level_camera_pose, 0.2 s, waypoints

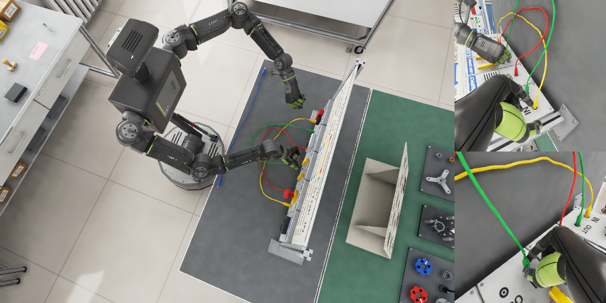R 236 1216 311, 59 56 -58, 30 51 81, 1, tips 11 36 125, 16 57 126, 7 45 64, -10 43 57, -22 42 52. L 279 1175 614, 76 63 -18, 35 -17 92, 16, tips 15 -25 124, 15 -68 125, 7 -44 74, -10 -40 66, -21 -39 60. Base. Camera 1290, -7 95 30, 100 7 0
R559804328559556442530551581001t500500500i500500500m500500500r500500500l500500500 L570794403576563482535483592016t500500500i500500500m500500500r500500500l500500500 B500500500

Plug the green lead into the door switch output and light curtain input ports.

R559804328559556442530551581000t504527489i505475488 Lt500501500
